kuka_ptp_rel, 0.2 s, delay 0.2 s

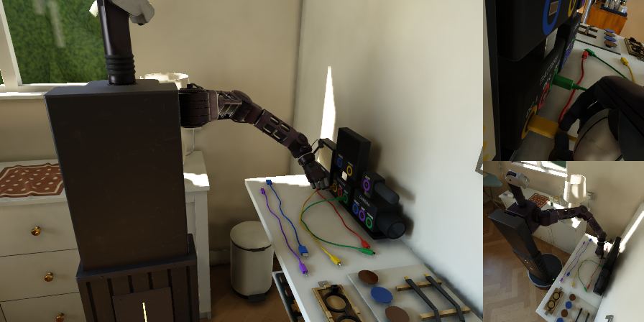R joints 80 33 127 73 28 41 -49, 154 -637 37, -12 -44 -89, -99 13 6, 0, tips 14 31 90, 16 46 92, 6 38 53, -8 36 47, -19 35 43. Torso joints 723. Base. Camera -788 -73 592, 89 -23 -39, -25 -97 1

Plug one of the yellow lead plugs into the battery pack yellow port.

PTP_REL {A1 0.89, A2 -1.39, A3 0.05, A4 2.88, A5 0.30, A6 -1.51, A7 -0.11}
